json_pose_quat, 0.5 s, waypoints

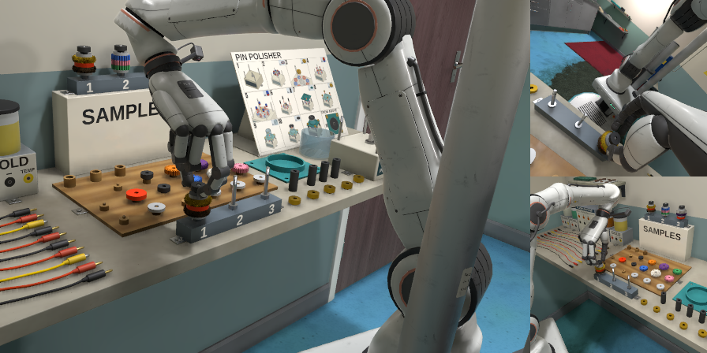R 452 199 100, 0 1 -100, -94 -35 0, 31, tips 22 40 177, 34 92 178, 9 92 178, -14 58 83, -32 58 74. Base. Camera -359 558 463, 80 -49 -36, -49 -87 10
{"arm": {"position": [0.452, 0.199, 0.100], "rotation": [0.002, -0.820, 0.572, 0.004], "gripper": 0.031, "thumb": [0.022, 0.040, 0.177], "index": [0.034, 0.092, 0.178], "middle": [0.009, 0.092, 0.178], "ring": [-0.014, 0.058, 0.083], "little": [-0.032, 0.058, 0.074]}, "base": [0.000, 0.000, 0.000]}

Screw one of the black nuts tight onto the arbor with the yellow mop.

{"arm": {"position": [0.451, 0.197, 0.099], "rotation": [-0.003, -0.998, 0.068, 0.002], "gripper": 0.030, "thumb": [0.022, 0.041, 0.177], "ring": [-0.014, 0.058, 0.090], "little": [-0.030, 0.055, 0.083]}}
